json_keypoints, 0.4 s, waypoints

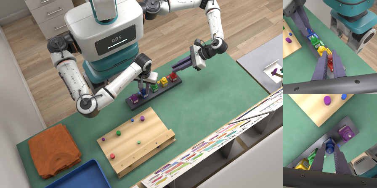R 306 44 87, 0 0 -100, -74 -68 0, 24. L 302 238 136, -36 -65 -67, -88 48 0, 14. Base. Camera 836 -251 1178, -42 22 -88, 51 86 -3
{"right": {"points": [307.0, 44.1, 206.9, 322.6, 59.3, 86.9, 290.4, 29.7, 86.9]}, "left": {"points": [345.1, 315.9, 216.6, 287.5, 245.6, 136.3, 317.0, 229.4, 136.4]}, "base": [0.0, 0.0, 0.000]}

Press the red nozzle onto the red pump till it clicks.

{"right": {"points": [306.9, 44.1, 206.9, 327.1, 63.1, 86.9, 285.7, 26.0, 86.9]}, "left": {"points": [345.1, 316.0, 216.5, 293.4, 242.5, 136.3, 311.1, 232.7, 136.4]}, "base": [-0.1, 0.0, 0.000]}
